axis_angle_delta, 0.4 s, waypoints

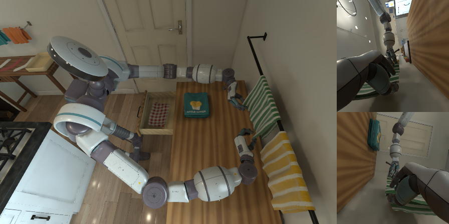R 963 -108 984, 71 62 -34, -56 78 27, 22, tips 22 37 153, 30 80 155, 6 78 155. L 966 121 983, 72 -62 -32, 56 79 -26, 30, tips 22 -33 153, 30 -83 154, 6 -83 154. Base. Camera 624 -572 1886, -15 57 -81, 99 9 -12

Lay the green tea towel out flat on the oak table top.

right position: -0.2 -0.3 -0.1; gripper: 0.9; thumb: 0.0 0.5 0.0; index: 0.0 -0.7 0.0; middle: 0.0 -0.8 0.0
left position: -0.9 0.2 -0.1; rotation: -0.57 0.42 -0.70 0.1; thumb: 0.0 0.0 0.0; index: 0.0 0.0 0.0; middle: 0.0 -0.1 0.0
base: 0.0 0.0 0.0
